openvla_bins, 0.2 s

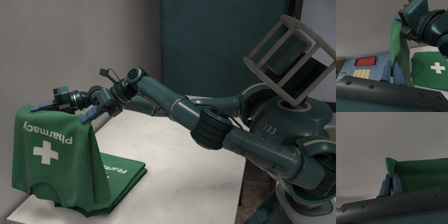R -436 -1 1139, -94 26 -22, 8 80 59, 7. L -253 23 1070, -80 57 18, 33 16 93, 8. Base. Camera 1658, -1 -91 -41

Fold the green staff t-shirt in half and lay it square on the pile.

129 130 128 128 128 128 13 129 131 128 128 128 128 19 128 128 128
